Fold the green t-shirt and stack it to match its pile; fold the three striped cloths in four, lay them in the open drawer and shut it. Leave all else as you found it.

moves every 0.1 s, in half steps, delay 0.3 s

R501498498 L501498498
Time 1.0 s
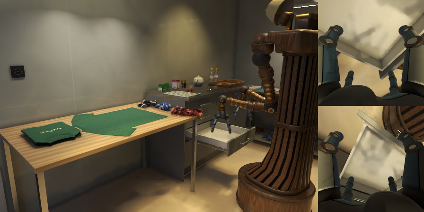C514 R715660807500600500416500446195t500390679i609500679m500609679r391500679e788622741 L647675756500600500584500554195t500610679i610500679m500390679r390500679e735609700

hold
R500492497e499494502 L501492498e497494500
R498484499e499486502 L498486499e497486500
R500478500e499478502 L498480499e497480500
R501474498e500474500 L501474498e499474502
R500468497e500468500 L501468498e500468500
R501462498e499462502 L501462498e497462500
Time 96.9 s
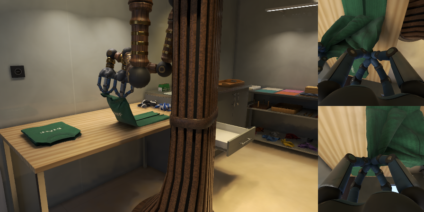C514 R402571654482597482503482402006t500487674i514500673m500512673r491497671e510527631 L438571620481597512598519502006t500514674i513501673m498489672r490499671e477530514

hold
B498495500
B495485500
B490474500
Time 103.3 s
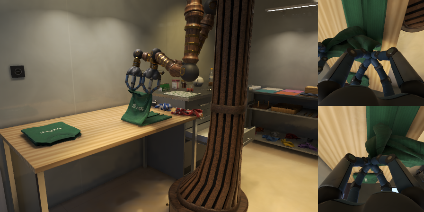C514 R446571699482597482503482402006t500487674i514500673m500512673r491497671e561522700 L482571665481597512598519502006t500514674i513501673m498489672r490499671e544528568

R484498481 L486498482 B495488500
R486496482 L487498481 B496488500
R487498484 L487498481 B496488500
R486498485 L486498485 B496489500
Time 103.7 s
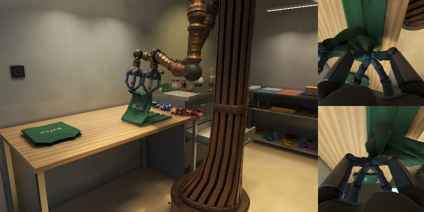C514 R446571699482597482503482402006t500487674i514500673m500512673r491497671e562521704 L482571665481597512598519502006t500514674i513501673m498489672r490499671e549528571

R488498486 L489498487 B497491500
R491498489 L491500489 B497492500
R491498489 L489500487 B497492500
R493498490 L493498490 B497493500
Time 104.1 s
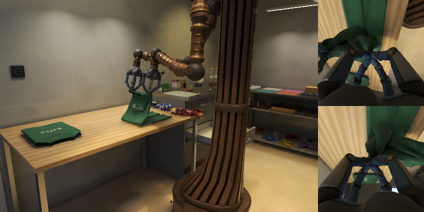C514 R446571699482597482503482402006t500487674i514500673m500512673r491497671e562519707 L482571665481597512598519502006t500514674i513501673m498489672r490499671e554528573

R494498491 L496498492 B498494500
R496498492 L496498492 B499495500
R496496495 L496498495 B499496500
R498498496 L497498498 B499497500
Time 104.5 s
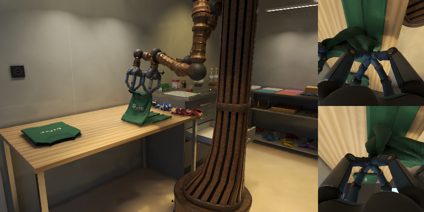C514 R446571699482597482503482402006t500487674i514500673m500512673r491497671e563518710 L482571665481597512598519502006t500514674i513501673m498489672r490499671e556527575

L500498497e493500500
hold
R503498500
L501500498
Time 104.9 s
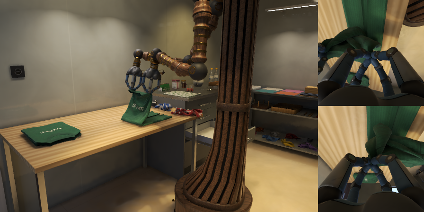C514 R446571699482597482503482402006t500487674i514500673m500512673r491497671e563518711 L482571665481597512598519502006t500514674i513501673m498489672r490499671e558527577

hold
hold
hold
hold
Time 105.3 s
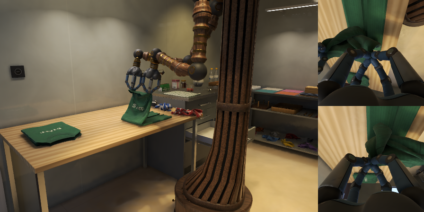C514 R446571699482597482503482402006t500487674i514500673m500512673r491497671e563518711 L482571665481597512598519502006t500514674i513501673m498489672r490499671e557527576

R511508508499500502500 L511508508499500502500
R518520516498500503500 L520520517498500503500
R522524521495500504500 L523524519498498506500
R522522521 L523522519498498506500
